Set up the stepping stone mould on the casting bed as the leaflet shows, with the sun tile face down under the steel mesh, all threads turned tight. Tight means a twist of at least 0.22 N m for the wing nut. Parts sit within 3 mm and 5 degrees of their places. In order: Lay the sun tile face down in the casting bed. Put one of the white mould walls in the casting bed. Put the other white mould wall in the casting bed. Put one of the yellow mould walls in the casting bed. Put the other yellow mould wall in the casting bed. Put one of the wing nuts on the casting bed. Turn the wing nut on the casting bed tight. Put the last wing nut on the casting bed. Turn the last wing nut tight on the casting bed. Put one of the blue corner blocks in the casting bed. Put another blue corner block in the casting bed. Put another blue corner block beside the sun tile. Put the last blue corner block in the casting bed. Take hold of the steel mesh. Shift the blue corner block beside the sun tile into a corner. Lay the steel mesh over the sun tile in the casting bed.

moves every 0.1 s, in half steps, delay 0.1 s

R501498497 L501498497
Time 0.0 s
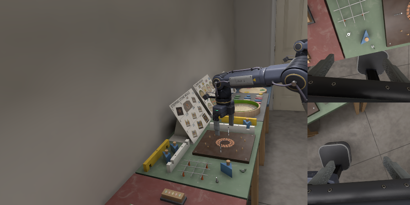C518 R709608582500600500573500568110e742544512 L566621488500600500573500568110e611548425

B500495506
B499484521
B498470539
B498462549
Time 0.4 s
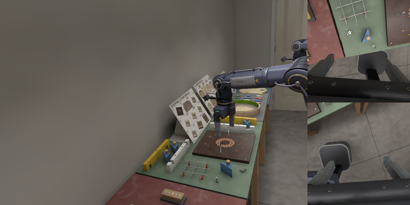C518 R705608585500600500570500571110e742544515 L567621485500600500570500571110e613548424

B498461550
B498468541
R498498497 B499481525
B503493509
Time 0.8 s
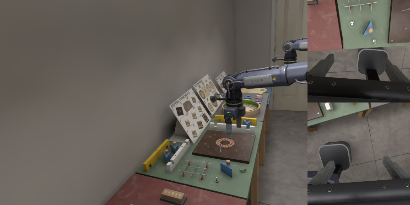C518 R699608597500600500560500580110e744544532 L575620478500600500560500580110e629548423

B511495504
B522490506
L502500506 B532484509
B541479513
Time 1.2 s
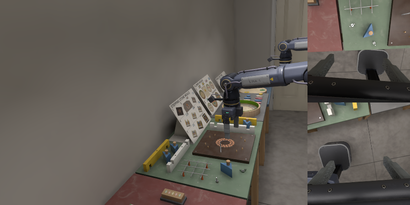C518 R691608603500600500558500581110e738544541 L570621483500600500558500581110e626548430

B549476515
B555473517
B559472519
B559472519
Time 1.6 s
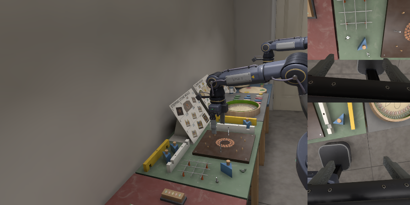C518 R672608625500600500554500584110e722544565 L557621499500600500554500584110e616548448

B559471519
B556472518
B551475516
B543479513
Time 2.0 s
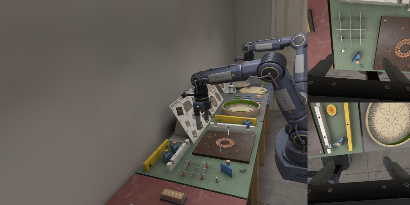C518 R653608644500600500550500586110e708544584 L544621513500600500550500586110e607548463

B535483511
B526488509
B514494505
hold
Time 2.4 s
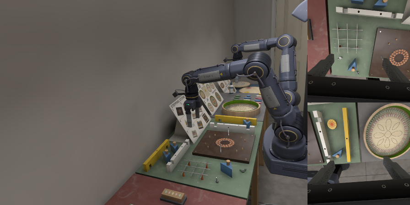C518 R640608656500600500548500588110e696544598 L536621521500600500548500588110e599548474

hold
hold
hold
hold
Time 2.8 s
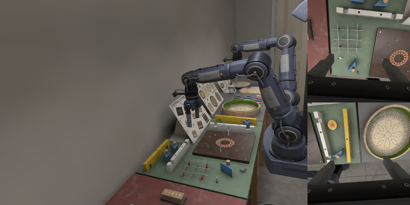C518 R640608656500600500548500588110e695544599 L536621521500600500548500588110e598548475

hold
hold
R497508495500506500466
R486522490500514500500
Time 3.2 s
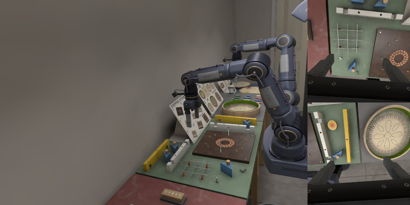C518 R639609656500600500549500587110e694544600 L535621521500600500548500588110e598548475

R473542482500528500500
R462560477500542500500
R451578471500552500500
R443588467501558502500
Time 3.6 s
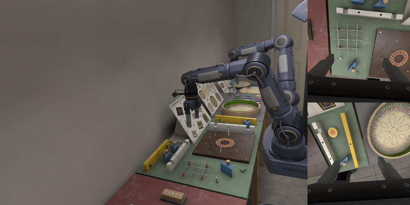C518 R633619652501600500568500573079e692545601 L535621521500600500548500588110e598548475

R443590467501560502500
R443588467501562502500
R443592467500564500500
R443590467500562500500
